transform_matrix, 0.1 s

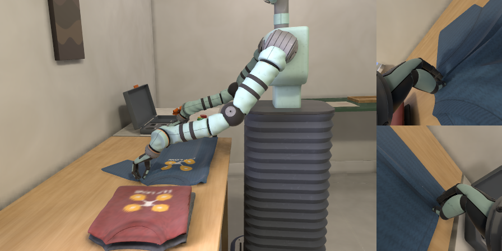R 569 -314 13, 0 0 -100, 100 0 0, 1, tips 14 35 102, 17 50 105, 3 48 104. L 573 296 13, 0 0 -100, -100 0 0, 1, tips 13 -35 102, 15 -50 105, 3 -49 104. Base. Camera 169 1519 517, 16 -96 -22, -99 -16 -3
right matrix: -0.003 1.000 0.005 0.569 1.000 0.003 -0.002 -0.314 -0.002 0.005 -1.000 0.013; gripper: 0.001; thumb: 0.014 0.035 0.102; index: 0.017 0.050 0.105; middle: 0.003 0.048 0.104
left matrix: -0.004 -1.000 0.005 0.573 -1.000 0.004 -0.003 0.296 0.003 -0.005 -1.000 0.013; gripper: 0.001; thumb: 0.013 -0.035 0.102; index: 0.015 -0.050 0.105; middle: 0.003 -0.049 0.104
base: 0.000 0.000 0.000

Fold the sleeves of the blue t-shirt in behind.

right matrix: -0.002 1.000 0.001 0.568 1.000 0.002 -0.003 -0.315 -0.003 0.001 -1.000 0.011; gripper: 0.000; thumb: 0.018 0.062 0.087; index: 0.017 0.028 0.095; middle: 0.004 0.040 0.100
left matrix: -0.003 -1.000 0.000 0.572 -1.000 0.003 -0.003 0.296 0.003 0.000 -1.000 0.010; gripper: 0.000; thumb: 0.017 -0.063 0.087; index: 0.017 -0.029 0.095; middle: 0.004 -0.039 0.100
